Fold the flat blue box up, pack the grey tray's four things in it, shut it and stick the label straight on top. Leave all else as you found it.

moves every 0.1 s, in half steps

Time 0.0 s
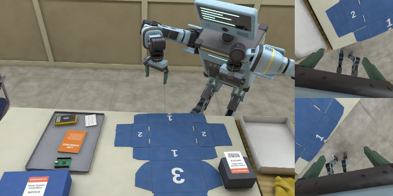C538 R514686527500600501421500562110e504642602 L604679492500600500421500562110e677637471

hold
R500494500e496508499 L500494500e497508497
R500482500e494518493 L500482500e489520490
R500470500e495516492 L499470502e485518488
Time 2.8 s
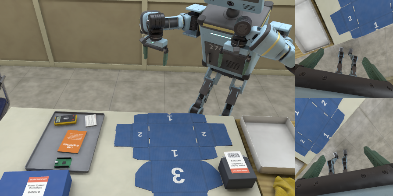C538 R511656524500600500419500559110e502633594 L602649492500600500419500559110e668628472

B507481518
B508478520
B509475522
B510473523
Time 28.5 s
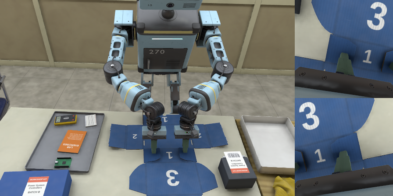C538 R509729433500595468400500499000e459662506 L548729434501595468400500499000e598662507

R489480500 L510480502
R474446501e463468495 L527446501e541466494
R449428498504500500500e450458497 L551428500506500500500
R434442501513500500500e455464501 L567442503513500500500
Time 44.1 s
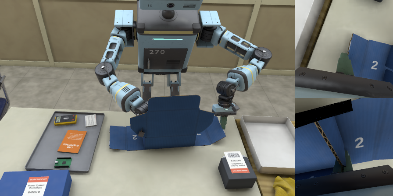C538 R496730467497596527401500490002e447666509 L600721466504594466400501491000e655655534

L417460493501502503540e463490456
L427462496502504505540e469486463
L445450493498504510540
L450462497499508521534
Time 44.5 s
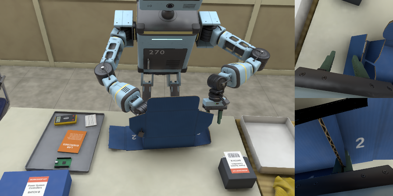C538 R496730467497596528401500490003e447666509 L585711465500594465400497492056e649652527

L448480496498510529500
L441498493499512532500
L431508492497512531500
L422516493497510525500e478522485
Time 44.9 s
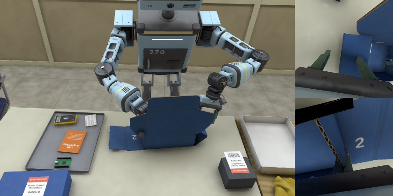C538 R496730467497596528401500490002e448666509 L574708464479591465402478500075e648655527

L422522493499506515495e463518474
L438532494501498496500
L462544494501492479484
L484550496502490471500
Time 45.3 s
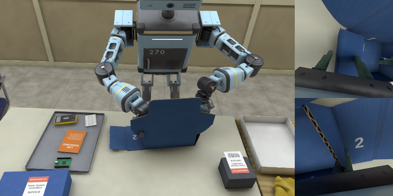C538 R496730467497596528401500490002e448666509 L559715463477591465403475500057e638659520

L499552497503490469489
L503558497504488467500
L505556498502490471490
L513534499502494482500
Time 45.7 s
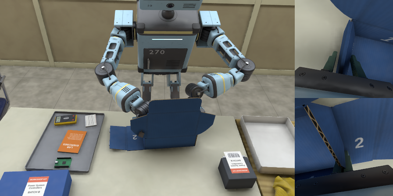C538 R496730467497596528400500490002e448666509 L558726463500594466400497492036e627662515

L523510500
hold
L507500498
hold
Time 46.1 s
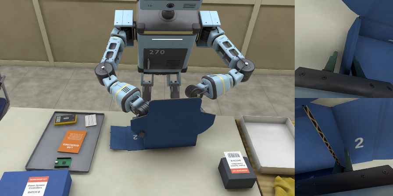C538 R497730467498596528400501490002e448666509 L561727463503594466400500491036e627662515

L503500499500500500464
hold
hold
hold
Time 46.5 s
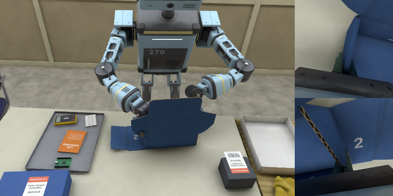C538 R497730467498596528400501491002e448666509 L561727463503594467400501491009e627662515

hold
hold
hold
hold
L502500494499500504508
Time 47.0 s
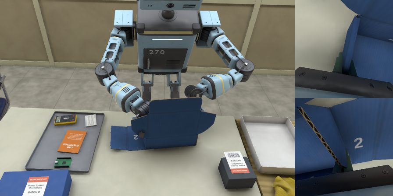C538 R497730467498596528400501491002e448666509 L561727463504594467400501491009e627662515

L504504495
L504510495
L506514496e504500501
L505518498
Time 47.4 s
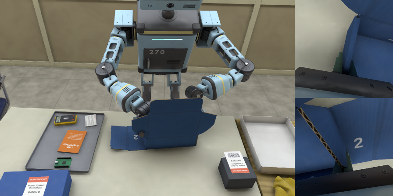C538 R497730467498596528400500491002e448666509 L561728463503594466400500491009e627662515

L507526498
L508530496
L510534497500500500510
L509536499500500500504
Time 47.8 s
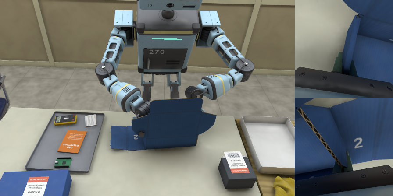C538 R497730467498596528400500492002e448666509 L561729463503594466400500491017e627663515

L509536499
L510532497
hold
hold
hold
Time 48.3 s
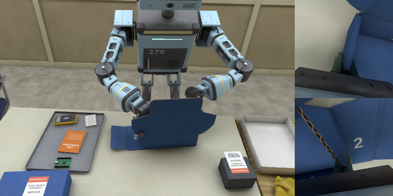C538 R497730467498596528400500492002e448666509 L561730463503595468400500491013e627663515

hold
R501502496500500500500
hold
hold
hold
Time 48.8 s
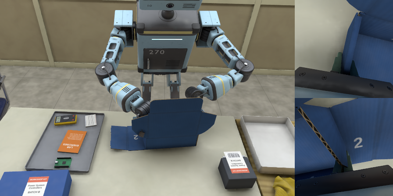C538 R497730467498596527400500492002e448666509 L561730463503595468400500491013e627663515

hold
R499504497502500501516 L504520495496500500487
R499498497 L500514496
R496470499500498500500 L498512495
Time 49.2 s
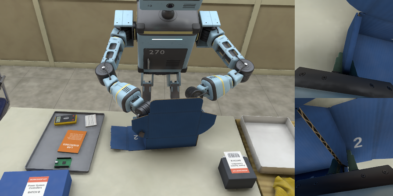C538 R497729467497596528400499492018e448666509 L561730463503595468400500491009e627663515

R496436500
R496414499
R496410494500500500482
R481434487488500498500e468462499
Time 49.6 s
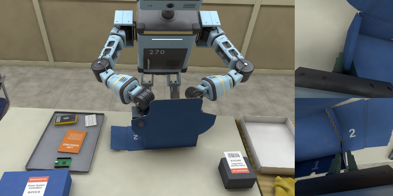C538 R496711466498597526400500491010e445659508 L561730463503595468400500491009e627663515

R465462479475500497500
R453484476469500497500
R451498476467500496500
R447504476465500496500
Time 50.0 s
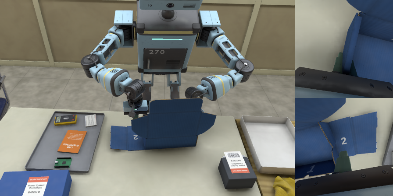C538 R486708462500600502400500491000e432655512 L561730463503595468400500491009e627663515

R441508476467500496500
R427516478469500497500
R417524478471500498500
R409532481475500499500e431506555
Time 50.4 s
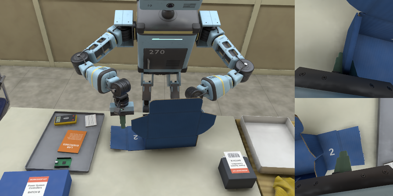C538 R469712457502598479400500491000e416657522 L561730463503595468400500491009e627663515

R407536485479500499500e438502554
R411540487484500498500
R419546487484500498500
R448566491
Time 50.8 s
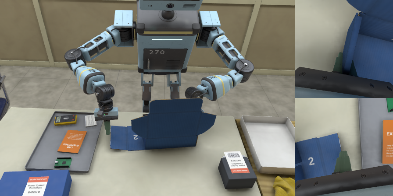C538 R451721455503594467400500491000e405659533 L561730463503595468400500491009e627663515

R478580496496500500500
R496556499498500499500
R500520500
hold
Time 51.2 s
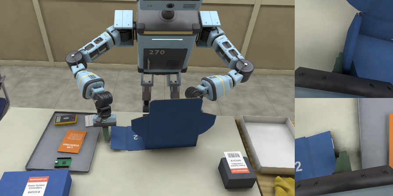C538 R450730455503594466400500491000e405663535 L561730463503595468400500491009e627663515

hold
R513502499
R525500501
R525484501
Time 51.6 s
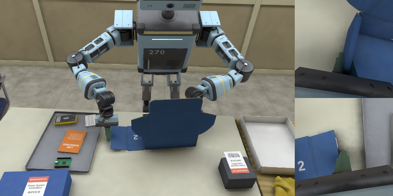C538 R453730455503594466400500491000e406664534 L561730463503595468400500491009e627663515

R521466501
R539454504e508482484
R562452506500500500516e518484475
R578454507e527490467
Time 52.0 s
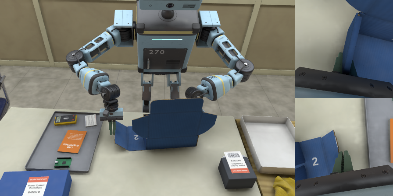C538 R460718455501593465400499492010e407660531 L562730463504595468400501491009e627663515

R586464508503498497540e531496467
R574462506502498494540e528494470
R557448502502498490540
R552460504502492482532
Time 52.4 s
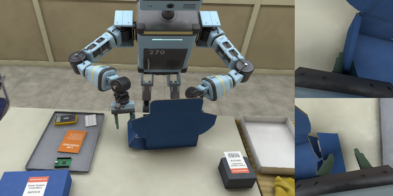C538 R475709457508594466401505490065e412658525 L561730463503595468400500491009e627663515

R552480504502488471500
R558498504504488467500
R566508505503490469500
R579516506503492475500
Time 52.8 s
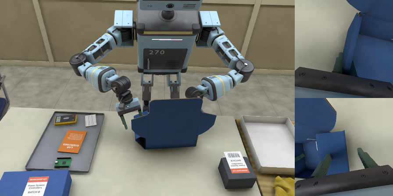C538 R488709458531590469405527483076e413661526 L561730463502595468400500492009e627663515

R581522506501494485494e535520481
R564532506500500504500
R539544504499506521482
R518552502498510529500
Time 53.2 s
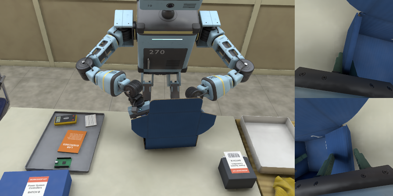C538 R501716459526591469404522484054e422665520 L561730463502595468400500492009e627663515

R503554499497512531490
R499556497497510531500
R497556497499510527490
R488534498500506517500
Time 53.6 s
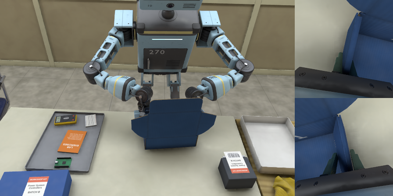C538 R501726459506594466400503491036e431668516 L561730463502595468400500492009e627663515

R477510498500502506500
R482498498
L503512499494500498500
R497498497
R497498497499500502463
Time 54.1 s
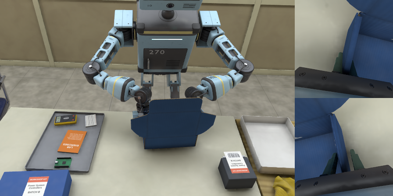C538 R498727459503594466400500491037e430668517 L560730463502595468400499492009e627663515

hold
hold
hold
hold
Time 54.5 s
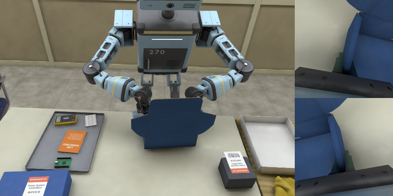C538 R498727459502594466400499492009e431668516 L561729463502595468400499492009e627663515

hold
R501498498499500497500
R501498498
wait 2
R501502498499500497508
R499506497
R496512499
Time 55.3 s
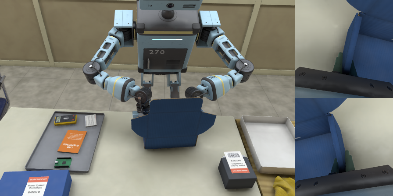C538 R498727459502594466400499492009e431668517 L561729463502595468400499491009e627663515

R496516499
R494520498e497502503
R492528497e497504503
R492532499
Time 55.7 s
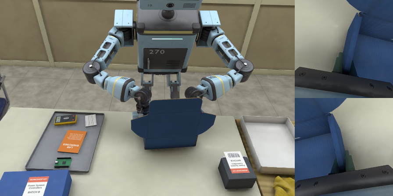C538 R498728459503594466400500491009e431668517 L561730463503595468400500491009e626663515

R490536498500500500510
R489538500502500501504
R489540500
hold
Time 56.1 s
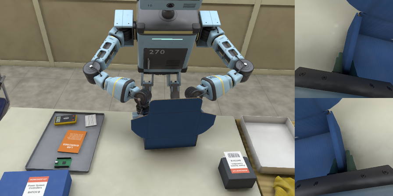C538 R498729459503594467400500491013e431668517 L561730463503595468400500491009e626663515

hold
hold
hold
R492522497496500499494 L503506499
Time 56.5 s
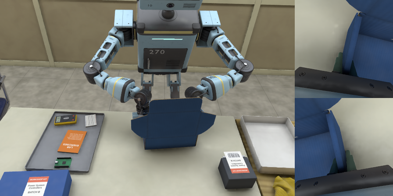C538 R498729459503594467400500491013e431668516 L561730463503595468400500491009e626663515

R494512498 L503502499
R497504497 L503496499
R499496497497502501496 L503492497
R507490505497510501500 L511488487496510500500
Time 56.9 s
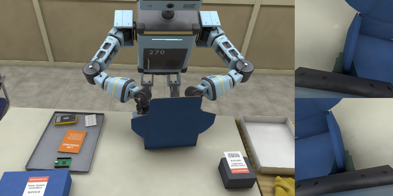C538 R498728459503594466400500492009e431669517 L561729463503594467400500492009e627663515

R516488510498516499500 L520488480496516500500
R512494509500512500500 L516492487498512499500
L506498496
hold
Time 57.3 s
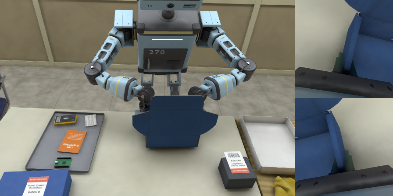C538 R500727460501594465400500498009e432669516 L564727460500594466400500498009e629661516

L500500500
hold
B504496499
B510489496
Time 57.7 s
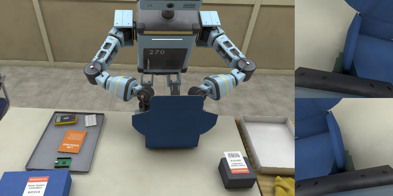C538 R499727460500594465400500498009e432669515 L563727459500594466400500498009e629661515

B516482493
B522476491
B527471490
B530468489
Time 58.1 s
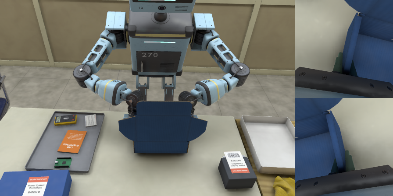C538 R484727450500594465400500501009e420669509 L547727448499594466400500501009e617661504

B530467489
R498502499 B529468489
B526471490
B521476491
